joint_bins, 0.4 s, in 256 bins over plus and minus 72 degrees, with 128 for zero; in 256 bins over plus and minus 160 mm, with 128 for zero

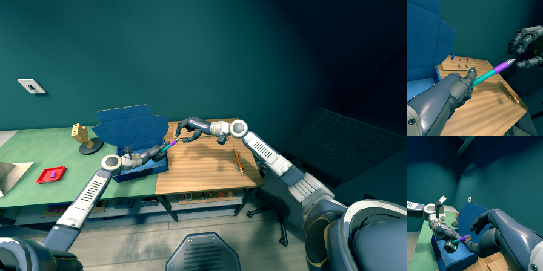R joints 39 48 -72 90 103 -40 -31, 502 53 1049, -2 73 -68, 54 58 61, 23, tips 13 25 125, 24 64 125, 6 64 125, -10 41 65, -21 39 59. L joints 74 40 -89 86 99 -52 3, 478 120 919, -19 -85 -49, -98 18 7, 0, tips 55 -100 78, 23 -46 56, 5 -43 52, -12 -41 46, -29 -38 46. Torso joints 622. Base. Head -5 48. Camera 112 -7 1482, 67 -6 -74, -9 -100 0

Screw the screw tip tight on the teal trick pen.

108 132 151 97 157 84 51 52 129 130 128 128 128 128 128 128 128 128 128 128 128 128 128 128 128 128 128 128 128 128 0 127 128 128 128 128 128 128 128 128 128 128 128 128 128 128 128 128 128 128 128 128
